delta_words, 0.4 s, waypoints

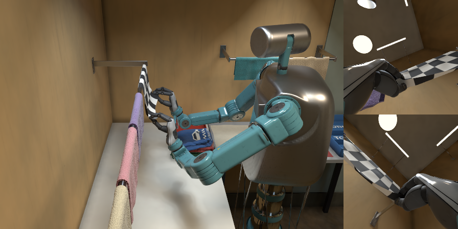R -82 605 1440, -95 -33 0, 33 -95 0, 0, tips 15 43 123, 22 53 125, 5 52 124. L -81 603 1178, -88 -33 34, -31 94 12, 0, tips 15 -44 122, 22 -55 125, 4 -52 123. Base. Camera 986, 0 45 89, 100 0 0

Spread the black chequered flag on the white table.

R right 24 down 14 near 11 tipaway 1 ccw 1 tipright 9t502512495i499490496m500497499 L right 24 down 14 near 8 tipnear 3 cw 2 tipright 8t501490497i498510496m500502499 B500500500
